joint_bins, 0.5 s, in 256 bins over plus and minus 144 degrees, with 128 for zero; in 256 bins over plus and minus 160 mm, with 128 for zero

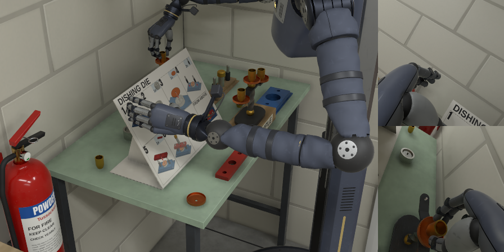R joints -8 56 8 85 85 -61 -53, 443 -491 175, 0 -1 -100, 81 59 0, 23, tips 16 27 125, 24 65 126, 7 66 125, -10 40 66, -21 39 59. L joints -9 42 -23 113 19 7 82, 476 133 303, 36 -91 -18, -90 -29 -32, 96, tips 15 12 123, 21 -106 124, 4 -106 125, -13 -107 122, -28 -104 102. Torso joints 943. Base. Camera 446 1399 989, -4 -86 -51, -100 6 -2

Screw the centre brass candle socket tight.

123 117 135 143 90 129 180 15 129 137 127 127 125 127 127 125 127 128 128 126 128 128 126 128 128 128 128 128 128 128 255 128 128 128 128 128 128 128 128 128 128 128 128 128 128 128 128 128 128 128
